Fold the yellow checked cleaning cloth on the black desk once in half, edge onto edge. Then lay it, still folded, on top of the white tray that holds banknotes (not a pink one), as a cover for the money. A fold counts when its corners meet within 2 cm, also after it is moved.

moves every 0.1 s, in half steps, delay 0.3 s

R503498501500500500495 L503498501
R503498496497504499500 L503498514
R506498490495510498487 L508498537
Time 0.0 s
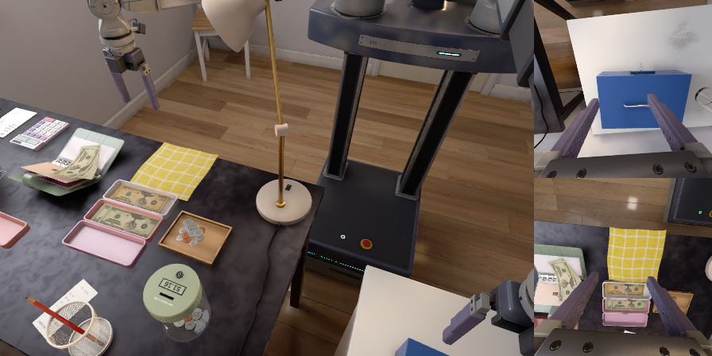C547 R414619427500600500593500462080e437556437 L567619281500600500593500462080e576556304

R511496483494516497500 L514498565
R518496477491522496482 L518498587
R519496472487526493500 L519498603
R518494470486528491491 L520498607
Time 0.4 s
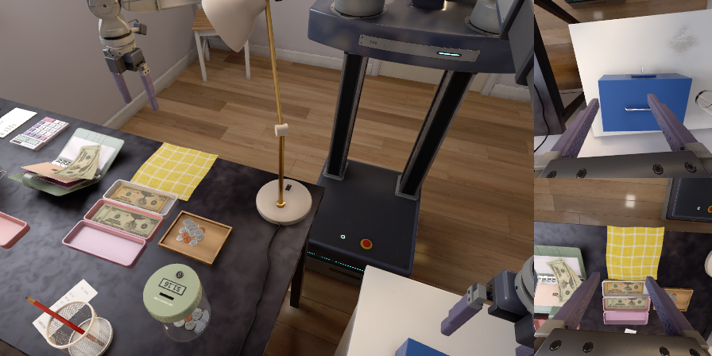C547 R415619426501600498591498458071e437556437 L567619285500600500593500462080e577556306

R518494470488528490500 L520498609
R518494470488528490492 L520498607
R520492469488528490500 L520498604
R518492470490528489491 L520498604
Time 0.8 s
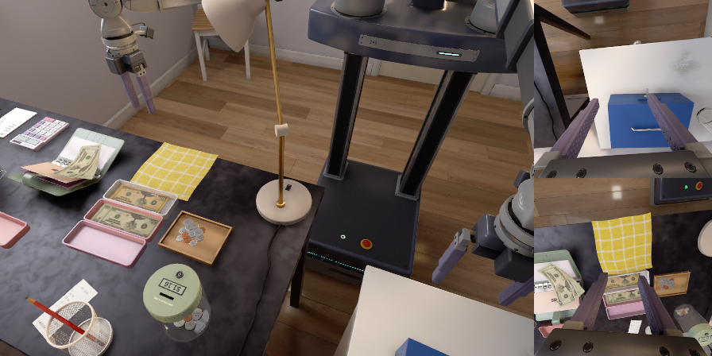C547 R418618420505599490582490444049e438556436 L571619304500600500593500462080e581556325

R518492470490526489500 L521498606
R518490470489526488496 L520498604
R520490469489526488500 L520498604
R518488470491526487500 L519498605
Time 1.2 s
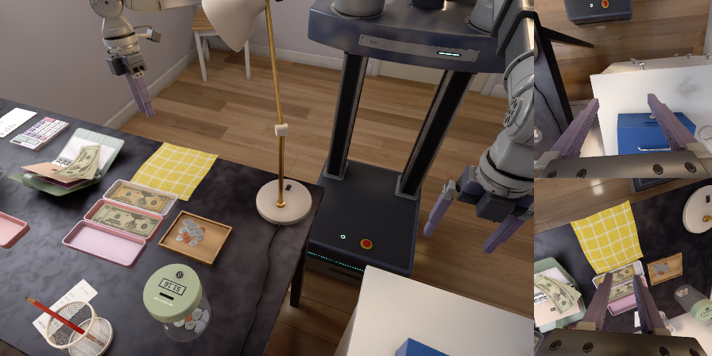C547 R421617414509598481569481430033e439556436 L575619326500600500593500462080e585556346

R519488472491526487500 L519498603
R517488473492524488500 L518498596
R515490477493520490500 L516498579
R511492483494514492500 L513498559
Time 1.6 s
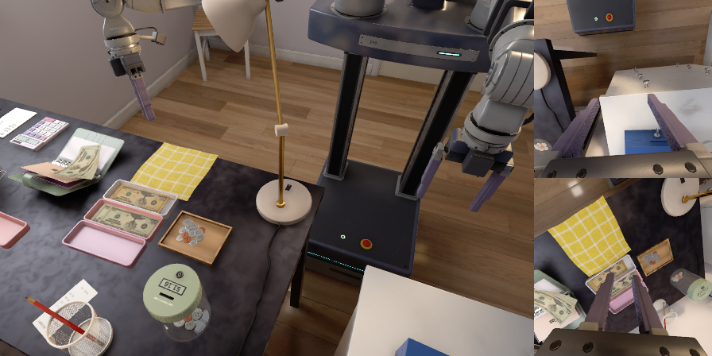C547 R425616409513595473553470421029e440556435 L578618346500600500593500462080e590556366

R508494489497508495500 L508498537
R504496495498504496500
hold
hold
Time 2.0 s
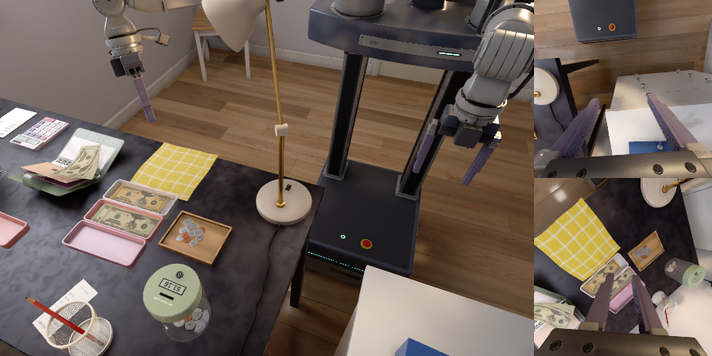C547 R427614405515593467541463416029e441556435 L581618361500600500593500462080e594556381

hold
hold
hold
R502498499
hold
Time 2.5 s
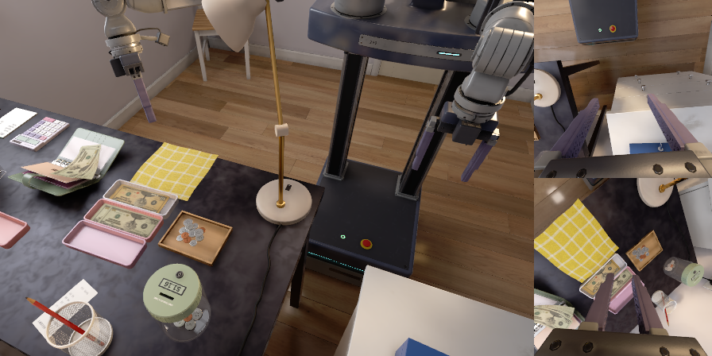C547 R428614404516593466540463416029e441556435 L581618362500600500593500462080e594556383

hold
L500500500
R502504499e502506499 L500506500e501506502
R502514499e502516499 L502516499e501516502
R502528499e502530499 L502528499e501530502
R502538499e502540499 L502538499e501540502
R500548500e504546498 L500550500e501546502
R501558502e504550495 L501560502e501550502
R501562502e504550495 L503562501e501550502
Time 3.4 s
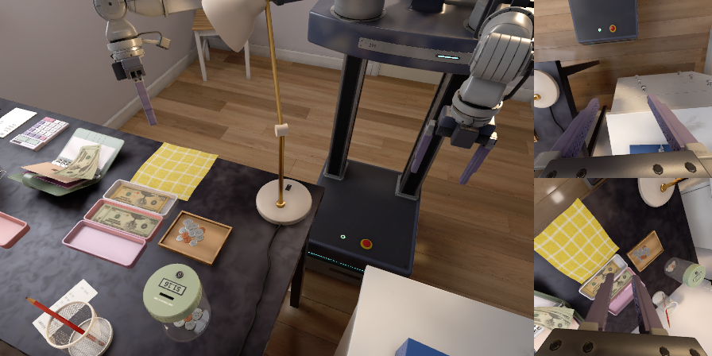C547 R428617404516593466540463416029e441559435 L581621362500600500593500462080e594559383

R502560499e504550495 L502564499e501550502
R502558499e501548497 L502560499e501548502
R500556500e500548500 L500560500e501548502
R500558500e502548499 L500562500e501548502
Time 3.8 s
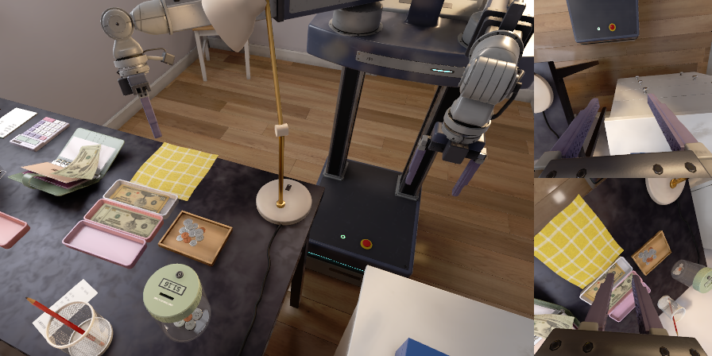C547 R428627404516593468540464416029e441568434 L581631362500600500593500462080e594568383

R500558500e502548499 L502562499e501548502
R502558499e502550499 L502562499e501550502
R503556501e503548501 L502560499e501548502
R503556501e503548501 L500560500e501548502
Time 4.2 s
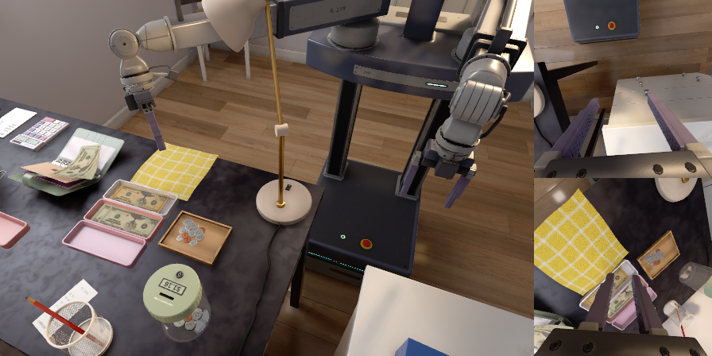C547 R428637404515593468540464416029e441578434 L581641362500600500593500462080e594578383

R500558500e502548499 L500562500e501548502
R500558500e501548497 L502562499e501548502
R500558500e502548499 L502562499e501548502
R502556499e502550499 L502560499e501550502
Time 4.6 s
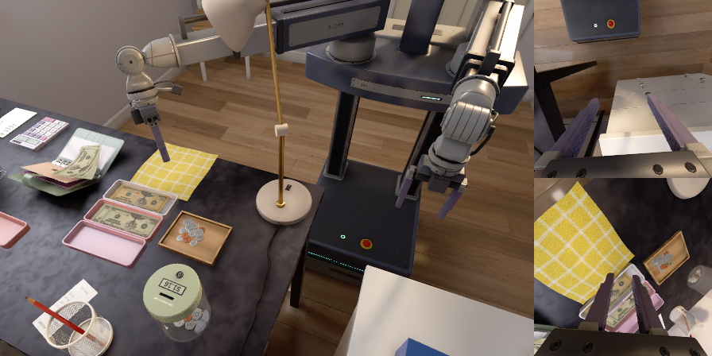C547 R428647404516593468540464416029e441588434 L581651362500600500593500462080e594588383

R502556499e502548499 L500560500e501548502
R500552500e501548502 L501556502e501548502
R500544500e498548505 L501548502e501548502
R500530500e498536505 L502534499e501536502
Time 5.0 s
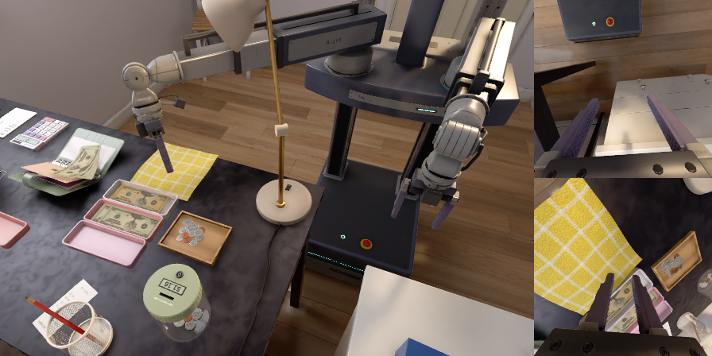C547 R428657404515593468540464416029e441598434 L581661362500600500593500462080e594598383

R502514499e501518502 L502516499e501518502
L502502499
hold
hold
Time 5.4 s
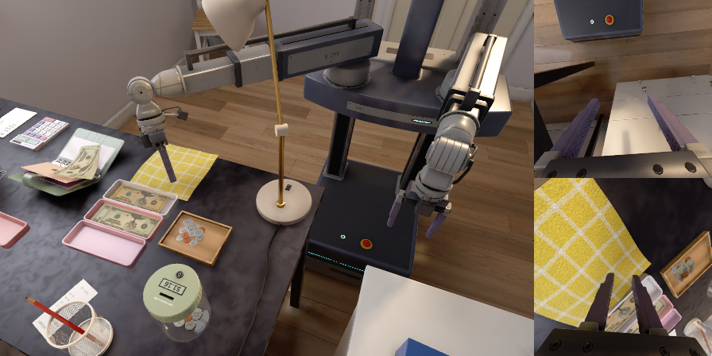C547 R428666404516593466540463416029e441607435 L581670362500600500593500462080e594607383

hold
R504498495497502508500
R509498491495504516500
R515498485494506528500
R517498480498506535500
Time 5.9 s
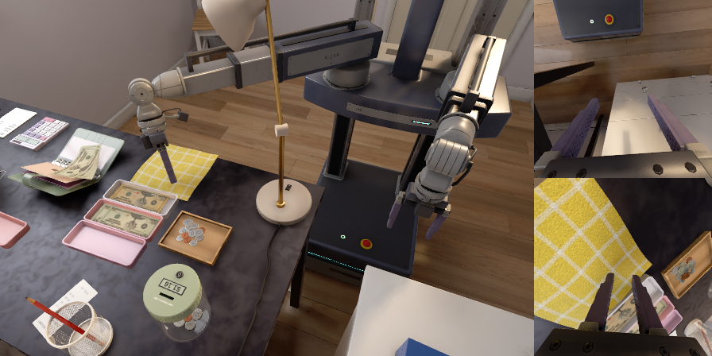C547 R428666404516593466540463416029e441608435 L581670362500600500593500462080e594608383

R520500474506506537500
R524502467514506536500
R527504461522506529500
R529506460528506519500
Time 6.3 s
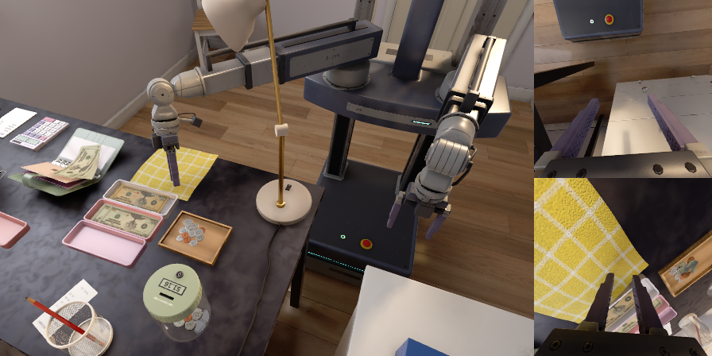C547 R430666401497593464543468416029e453608435 L581670362500600500593500462080e594608383

R524512467530504502500
R517514476528502485500
R509514486526500475500
R507508492522500473500
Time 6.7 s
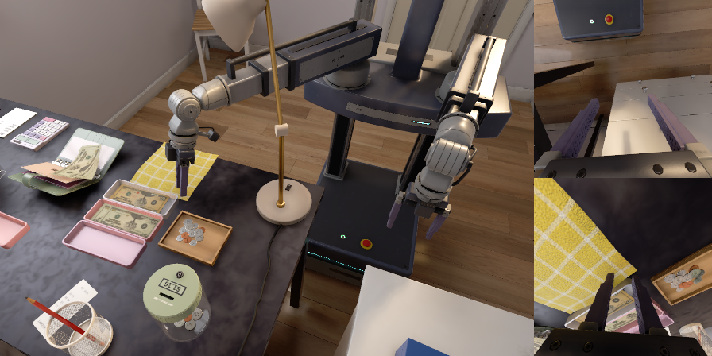C547 R436668394480596479544490411029e468608424 L581670362500600500593500462080e594608383

R504504495518500477500
R502500499514500484500
hold
hold
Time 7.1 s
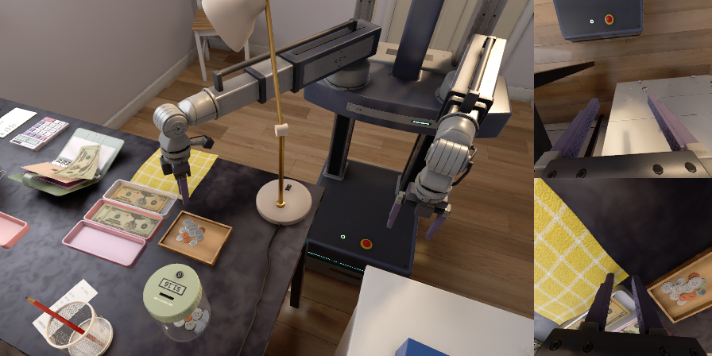C547 R437670391494600495543498409029e462608410 L581671362500600500593500462080e594608383

R503498501
hold
hold
R498498501499500498500
R495498503
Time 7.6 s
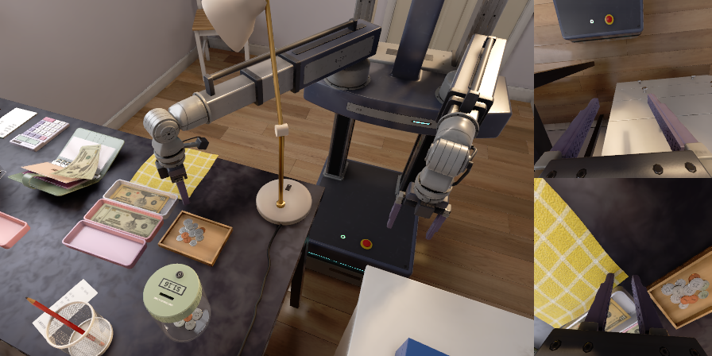C547 R437671391499600500543500410029e458608406 L581671362500600500593500462080e594608383

hold
hold
hold
hold
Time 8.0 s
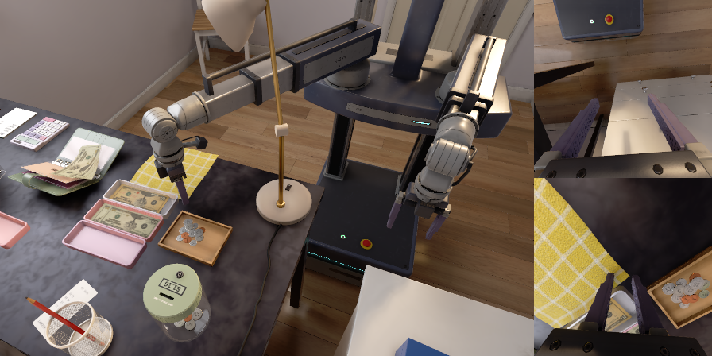C547 R437671391500600500543500410029e457608407 L581671362500600500593500462080e594608383

hold
R501500502 L500500500
R501502502 L500502500
R500504500 L500504500
R502504499 L502504499
R502506499 L502506499
R502506499 L502506499
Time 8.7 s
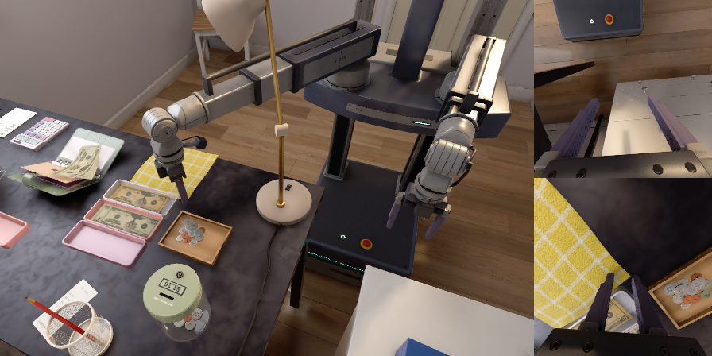C547 R437671392500600500543500410029e456608407 L581671362500600500593500462080e594608383

R500508500 L500508500
R500498500e500500500 L500498500e500500500
hold
hold
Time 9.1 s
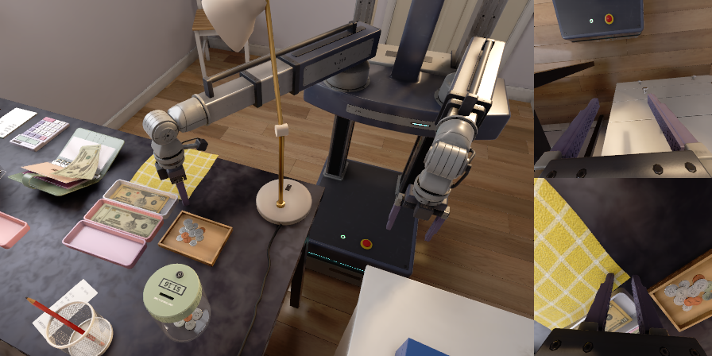C547 R437672391500600500543500410029e457610407 L581672362500600500593500462080e594610383

hold
hold
R500498500500500500471
hold
hold
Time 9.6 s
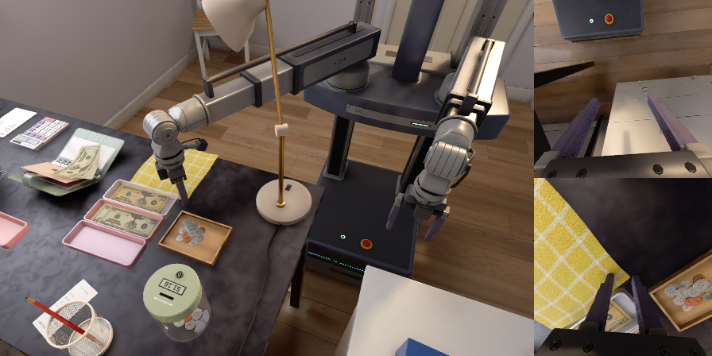C547 R437672391500600500543500410029e457610407 L581672362500600500593500462080e594610383

hold
R502498499
hold
hold
hold
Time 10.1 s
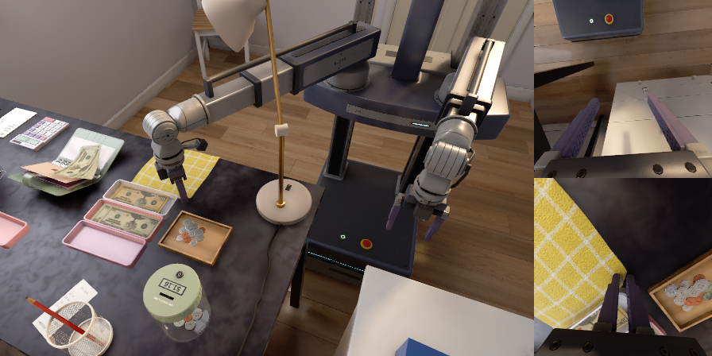C547 R437672392500600500543500410006e457610407 L581672362500600500593500462080e594610383

hold
R501498502502500508500
R502498504502500517500
R501494506506500529500
R498488510507500535500
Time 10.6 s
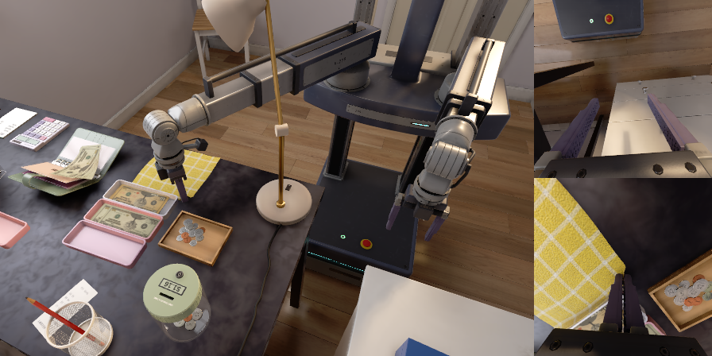C547 R437672392500600500543500410002e457609407 L581672362500600500593500462080e594609383

R494482514509500538500
R489476522510500540500
R481470532510500540500
R471466544509500538500
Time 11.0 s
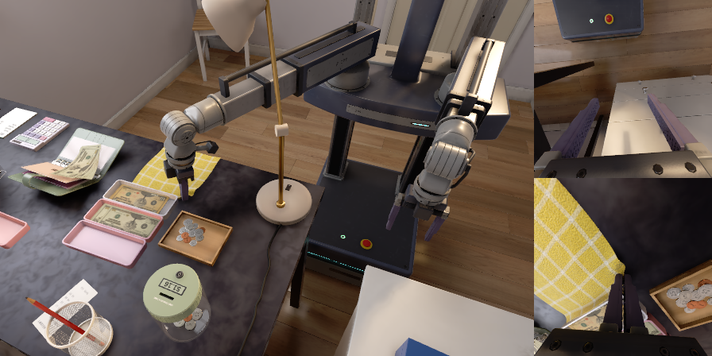C547 R437671393481598504542512410002e466610407 L581672362500600500593500462080e594610383

R466464560509500536500
R464462573508502532500
R477468582503512528500
R494474584496522522500
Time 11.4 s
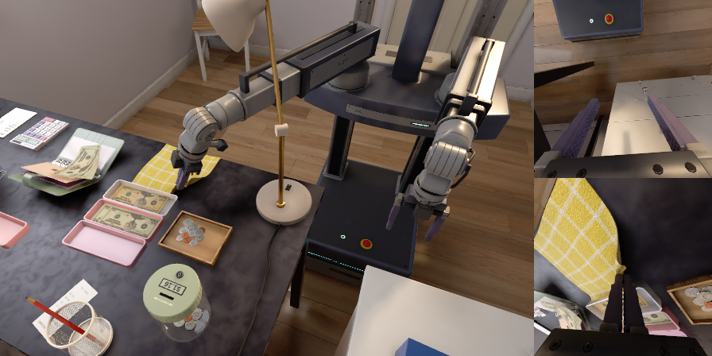C547 R432666400456590509536527411002e477609410 L581672362500600500593500462080e594609383

R513482577490530516500
R523486567490534512500
R528492553491538509500
R529494543490538507500
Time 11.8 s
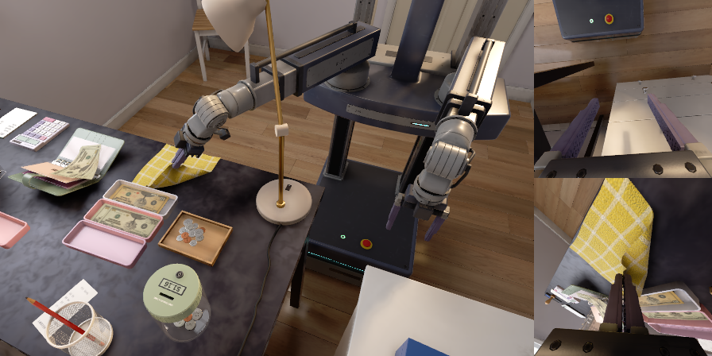C547 R429660416443581515523533408002e483609421 L581672362500600500593500462080e594609383

R528496533488538506500
R528496528486536507500
R528498524486536507500
R528498519484536508500
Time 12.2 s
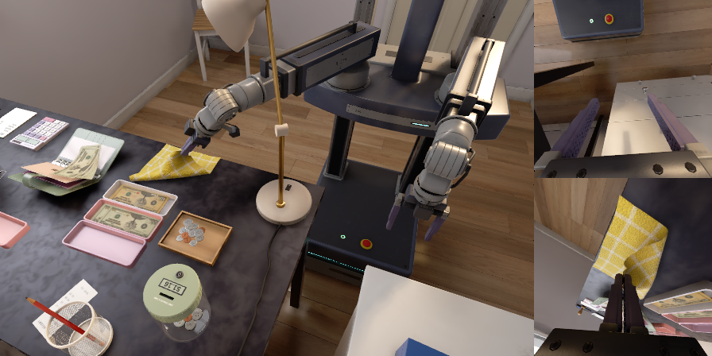C547 R434659426443579523498526404002e488609427 L581672362500600500593500462080e594609383

R527498513484536508500
R525498509484534508500
R524500508484534508500
R522500507482534509500
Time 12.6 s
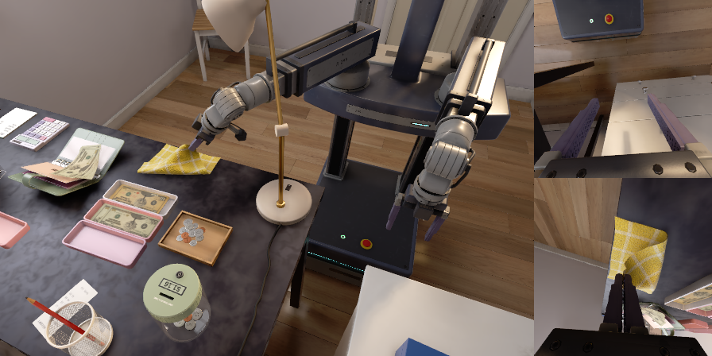C547 R439659430445578529473515405002e492609429 L581672362500600500593500462080e594609383

R522500507482534509500
R522498504485534510500
R523498501485534510500
R522498500485534510500
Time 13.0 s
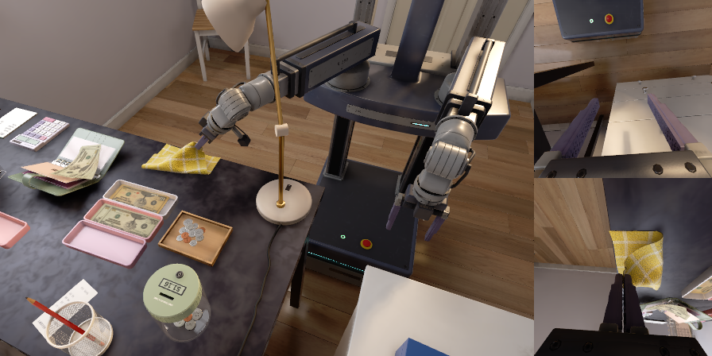C547 R444659432447579532451502413002e495609428 L581672362500600500593500462080e594609383

R521500498487534509500
R521498498488532508500
R517498498492526506500
R512498498494518505500
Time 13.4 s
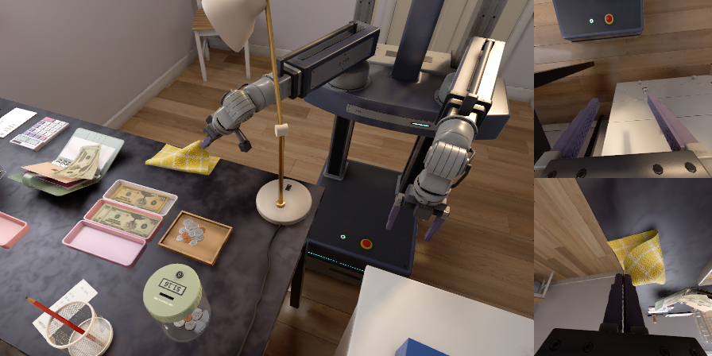C547 R448659432450579536432490427002e497609427 L581672362500600500593500462080e594609383

hold
hold
hold
hold
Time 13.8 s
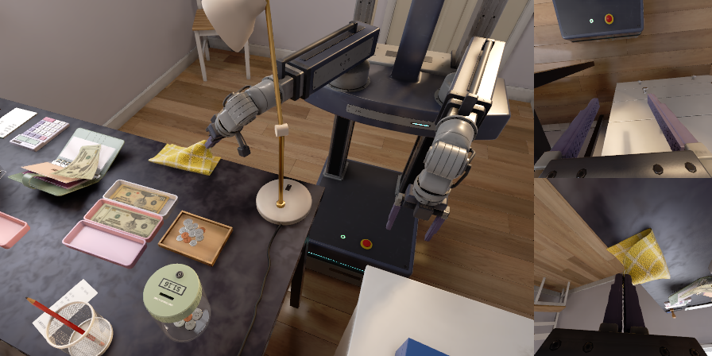C547 R451659432452579540422483439002e498609425 L581672362500600500593500462080e594609383

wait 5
R500504500493504499500
R503512501485508501500
R504518503478512498500
R505522504477514494500
R505524504473512491500
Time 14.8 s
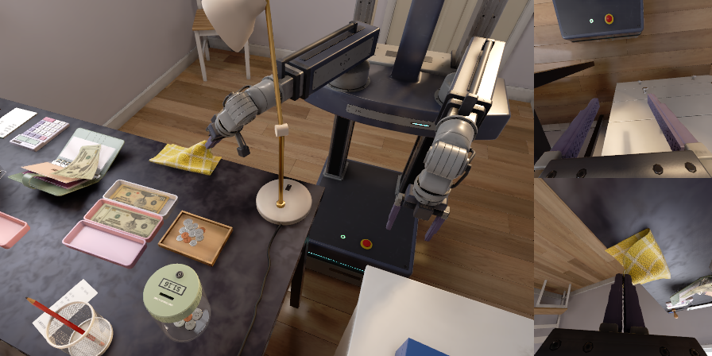C547 R451660432453580538421482441002e498609425 L581672362500600500593500462080e594609383

R506526503472508490500
R506526503472504485500
R505526502474502480500
R504524500476500476500
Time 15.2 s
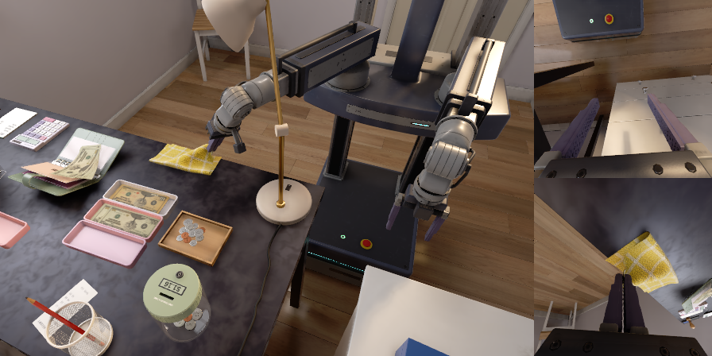C547 R452664433459587528416476452002e496609430 L581672362500600500593500462080e594609383

R504520500480500474500
R503514501484498479500
R503508501490500485500
R503504501495500491500
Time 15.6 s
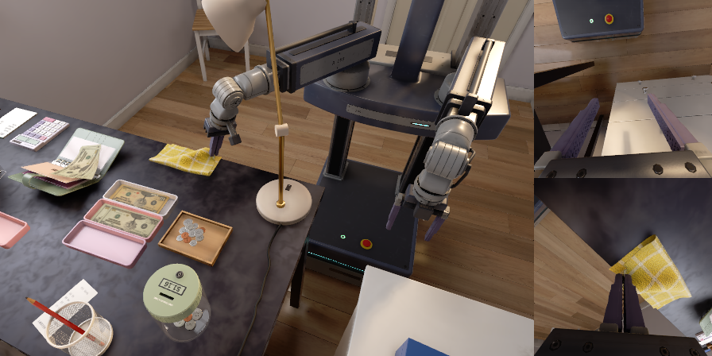C547 R453669433472595512412480456002e492609438 L581672362500600500593500462080e594609383

R502500499
hold
hold
hold
